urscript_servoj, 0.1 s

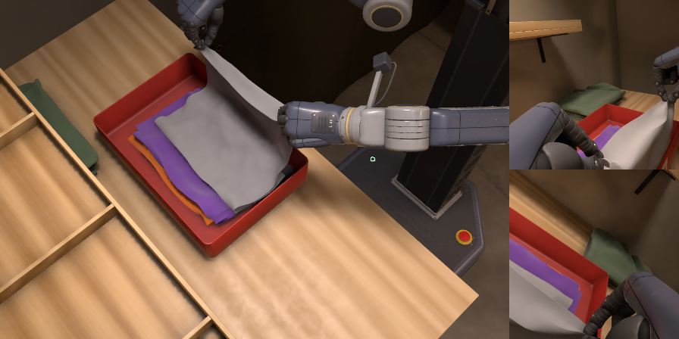R joints 37 -5 16 117 31 -81 -43, 347 -391 192, 9 -1 -100, 99 -10 9, 0, tips 15 38 123, 17 52 124, 6 45 63, -10 43 56, -22 42 51. L joints -5 -3 -30 103 37 -46 -6, 352 -138 213, -9 -62 -78, -78 53 -33, 0, tips 13 -48 124, 16 -58 127, 6 -45 62, -10 -43 56, -22 -42 51. Torso joints 712. Base. Camera 759 272 1079, -29 -37 -88, -74 67 -4
servoj([0.6540, -0.0864, 0.2722, 2.0443, 0.5441, -1.4224, -0.7453]) # right
rq_move(255) # right
set_thumb([0.015, 0.038, 0.123]) # right
set_index([0.017, 0.052, 0.124]) # right
set_middle([0.006, 0.045, 0.063]) # right
set_ring([-0.010, 0.043, 0.056]) # right
set_little([-0.022, 0.042, 0.051]) # right
servoj([-0.0804, -0.0495, -0.5221, 1.8039, 0.6445, -0.8043, -0.1134]) # left
rq_move(255) # left
set_thumb([0.013, -0.048, 0.124]) # left
set_index([0.016, -0.058, 0.127]) # left
set_middle([0.006, -0.045, 0.062]) # left
set_ring([-0.010, -0.043, 0.056]) # left
set_little([-0.022, -0.042, 0.051]) # left
set_torso([0.712])
set_base([0.000, 0.000, 0.0000])

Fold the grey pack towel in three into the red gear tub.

servoj([0.6452, -0.1037, 0.2646, 2.0010, 0.5324, -1.3715, -0.7619]) # right
set_thumb([0.021, 0.077, 0.100]) # right
set_index([0.026, 0.015, 0.099]) # right
set_ring([-0.011, 0.043, 0.056]) # right
servoj([-0.0809, -0.0612, -0.5166, 1.7495, 0.6738, -0.7661, -0.1677]) # left
rq_move(254) # left
set_thumb([0.022, -0.089, 0.097]) # left
set_index([0.027, -0.008, 0.094]) # left
set_middle([0.006, -0.045, 0.063]) # left
set_little([-0.021, -0.041, 0.052]) # left
